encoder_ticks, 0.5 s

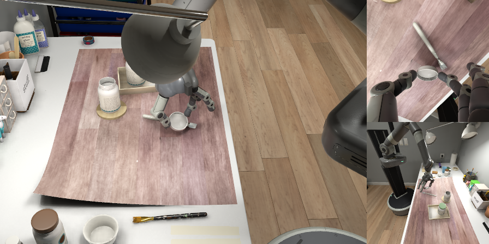R joints -37 48 -24 104 16 39 89, 574 151 815, 1 -6 -100, -18 -98 6, 51, tips 0 -39 176, 30 100 174, 0 35 178, -30 101 173. Torso joints 778. Camera -70 826 1607, 51 -55 -66, -73 -68 0
1624,2598,1773,3230,2232,2497,3055,51,0,-39,176,30,100,174,0,35,178,-30,101,173,778

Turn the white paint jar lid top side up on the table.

1664,2540,1833,3360,2281,2181,2978,36,0,-34,175,30,100,174,0,29,177,-30,101,173,779
